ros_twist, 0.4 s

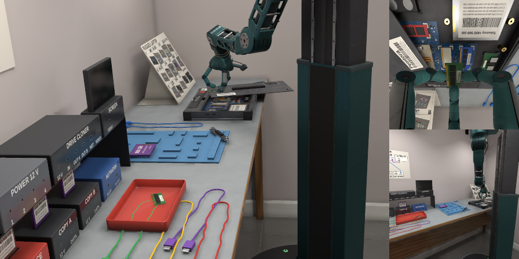R -5 -513 87, 17 -19 -97, 96 26 12, 25, tips 0 -25 137, 21 12 137, -11 6 131. Base. Camera 1215 1138 602, -53 -79 -31, -82 57 -6

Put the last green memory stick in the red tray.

twist: {linear: {x: 0.194, y: 0.178, z: 0.030}, angular: {x: 0.01, y: 0.02, z: 0.14}}
gripper: {position: 0.010}
thumb: {thumb_x: 0.000, thumb_y: 0.000, thumb_z: 0.000}
index: {index_x: 0.000, index_y: 0.000, index_z: 0.000}
middle: {middle_x: 0.000, middle_y: 0.000, middle_z: 0.000}
cmd_vel: {linear: {x: 0.000, y: 0.000}, angular: {z: 0.000}}
